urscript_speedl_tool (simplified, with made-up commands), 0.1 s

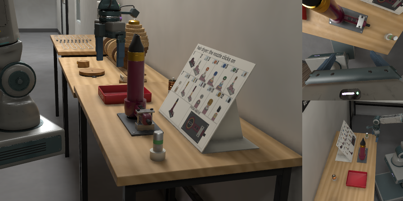R -124 227 1257, 0 100 0, 61 0 -80, 110. Base. Camera 471, 1 27 96, 100 -3 0

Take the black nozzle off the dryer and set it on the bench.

speedl(in_tool([0.076, -0.036, -0.174, 0.00, 0.00, 0.30]), a=5)
rq_move(0)
set_base([0.000, 0.000, 0.00])
